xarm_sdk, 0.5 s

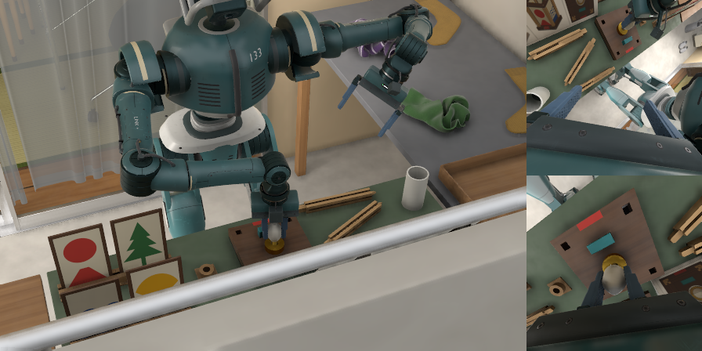R 403 2 88, 0 0 -100, 29 96 1, 33. L 295 277 289, -6 -50 -86, -68 -62 40, 110. Base. Camera 1559 -474 1378, -70 27 -66, 36 93 0
right.set_servo_cartesian([402.8, 2.4, 87.9, 179.7, 0.0, 162.9])
right.set_gripper_position(256)
left.set_servo_cartesian([295.0, 277.1, 288.8, 155.1, -17.7, -39.6])
left.set_gripper_position(850)
base.move(0.0, 0.0, 0.0)

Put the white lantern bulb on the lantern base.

right.set_servo_cartesian([403.0, 2.0, 79.3, 179.8, 0.0, 162.9])
right.set_gripper_position(0)
base.move(-0.2, -0.1, 0.0)
